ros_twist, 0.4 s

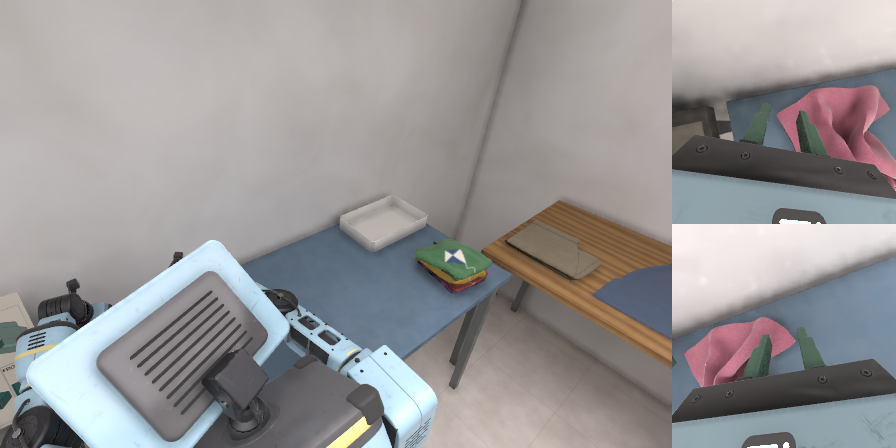R 789 -25 56, 55 2 -84, -9 -99 -8, 36. L 821 190 59, 50 -24 -83, -42 -91 1, 37. Base. Camera -144 67 911, 64 -51 -57, -61 -79 2

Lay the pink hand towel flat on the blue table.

right_twist: {linear: {x: 0.011, y: 0.000, z: -0.061}, angular: {x: 0.00, y: -0.03, z: -0.18}}
right_gripper: {position: 0.036}
left_twist: {linear: {x: 0.004, y: -0.006, z: -0.069}, angular: {x: -0.09, y: -0.05, z: 0.00}}
left_gripper: {position: 0.037}
cmd_vel: {linear: {x: 0.000, y: 0.000}, angular: {z: 0.000}}
